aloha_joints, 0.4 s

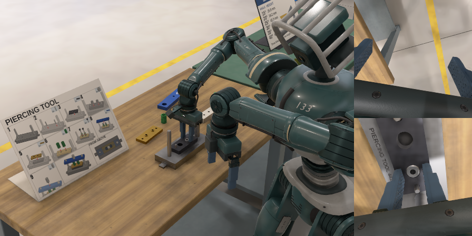R joints 65 99 -88 127 -101 70 0, 276 -417 58, 0 0 -100, 50 -86 0, 28. L joints 127 34 -107 107 -60 87 -113, 400 116 299, 0 0 -100, 0 100 0, 110. Torso joints 465. Base. Camera 874 1005 1052, -31 -80 -51, -93 36 0
[2.211, 0.593, -1.865, 1.862, -1.048, 1.511, -1.966, 1.00, 1.131, 1.733, -1.530, 2.218, -1.765, 1.216, -0.005, 0.25, 0.465, 0.000, 0.000, 0.000]

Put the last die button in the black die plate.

[2.211, 0.594, -1.865, 1.863, -1.048, 1.511, -1.965, 1.00, 1.138, 1.741, -1.516, 2.225, -1.752, 1.232, -0.009, 0.26, 0.465, 0.000, 0.000, 0.000]
